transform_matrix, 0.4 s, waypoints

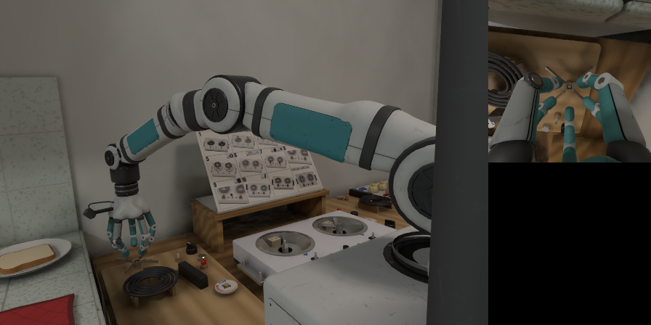R 734 278 76, -1 0 -100, 67 -74 -1, 48, tips 0 -32 147, 30 -10 147, 18 26 146, -19 26 147, -30 -10 147. Base. Camera -157 409 446, 86 -47 -18, -49 -87 -5
matrix: 0.738 0.675 -0.010 0.734 0.675 -0.738 0.001 0.278 -0.007 -0.007 -1.000 0.076; gripper: 0.048; thumb: 0.000 -0.032 0.147; index: 0.030 -0.010 0.147; middle: 0.018 0.026 0.146; ring: -0.019 0.026 0.147; little: -0.030 -0.010 0.147
base: 0.000 0.000 0.000

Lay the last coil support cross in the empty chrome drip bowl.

matrix: 0.739 0.674 -0.003 0.735 0.674 -0.739 0.002 0.280 -0.001 -0.004 -1.000 0.061; little: -0.030 -0.009 0.147
